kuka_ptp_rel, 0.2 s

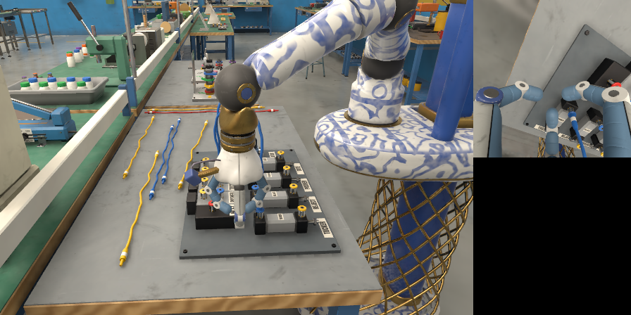R joints -68 59 -44 73 41 64 110, 472 394 914, 0 -1 -100, 0 -100 1, 30, tips 0 -23 132, 20 12 133, -20 11 133. Torso joints 570. Base. Camera 497 931 1309, -4 -89 -45, -100 4 -1

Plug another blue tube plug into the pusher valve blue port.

PTP_REL {A1 5.89, A2 0.33, A3 0.34, A4 -3.47, A5 -0.79, A6 2.16, A7 -3.83}
GRIP(29.4)
